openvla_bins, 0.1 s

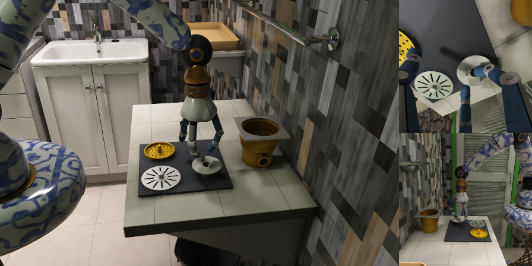R 3 39 826, 4 89 45, 63 33 -71, 71, tips 0 -82 147, 21 12 146, -21 12 146. Base. Camera 528, 1 -86 -50

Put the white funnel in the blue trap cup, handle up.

128 132 130 128 128 128 128 128 128 128 128 128 128 128 128 128 128 128 128
